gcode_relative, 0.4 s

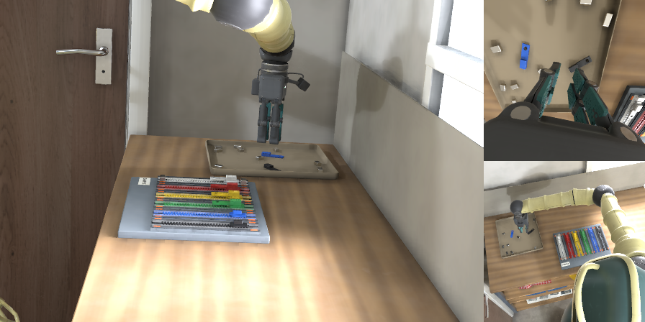R 807 -221 83, -1 0 -100, -73 -68 0, 25. Base. Camera -390 -1676 509, 59 77 -26, 80 -59 6

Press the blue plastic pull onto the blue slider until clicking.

G91 G1 X56.7 Y55.6 Z-21.8 A0.2 B-0.1 C-1.7 S25.5
